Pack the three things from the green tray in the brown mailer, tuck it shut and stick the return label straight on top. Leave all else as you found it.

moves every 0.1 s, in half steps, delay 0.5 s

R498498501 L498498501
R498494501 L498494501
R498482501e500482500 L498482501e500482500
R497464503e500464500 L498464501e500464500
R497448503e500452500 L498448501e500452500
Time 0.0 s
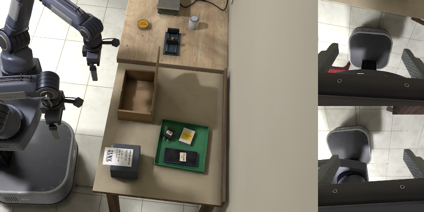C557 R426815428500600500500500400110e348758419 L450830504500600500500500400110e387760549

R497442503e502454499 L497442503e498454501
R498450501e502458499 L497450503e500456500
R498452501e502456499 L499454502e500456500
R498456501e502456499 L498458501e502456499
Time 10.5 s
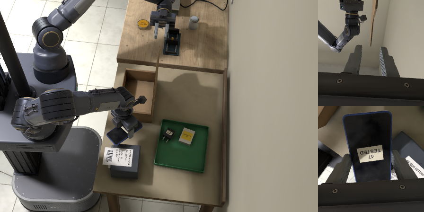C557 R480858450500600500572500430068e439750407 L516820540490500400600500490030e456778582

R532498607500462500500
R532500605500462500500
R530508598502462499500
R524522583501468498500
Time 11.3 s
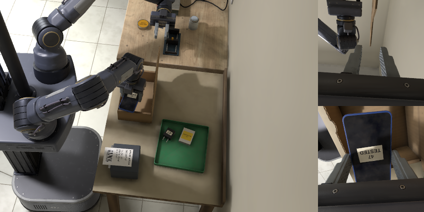C557 R488859492499600500598501478068e462764431 L516820540491500400600500491030e456778582

R501566496
R499544498500500500511
R498520499
hold
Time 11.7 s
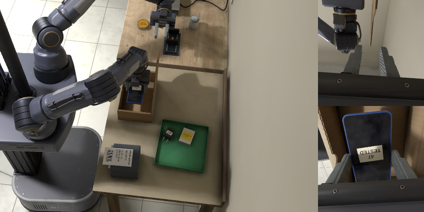C557 R492871503500600500600501491068e468773440 L516820540491500400600500491030e456778582

hold
hold
hold
hold
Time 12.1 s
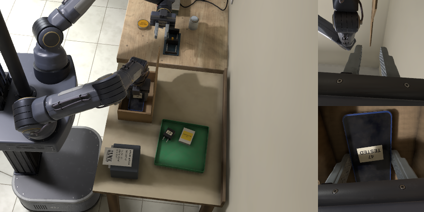C557 R492883502499600500600501491068e471779442 L516820540490500400600500490030e456778582

hold
R498454499
R495408497
R489384490
R486394477500500500472
R481430445500504500500
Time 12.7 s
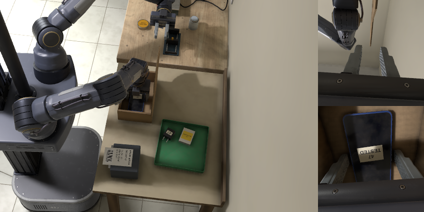C557 R492883502499600500600501491079e471779442 L516820540490500400600500490030e456778582

R477462413500508500500e466462424
R473490391501512502500
R472502387501512502500
R473506389498510501500
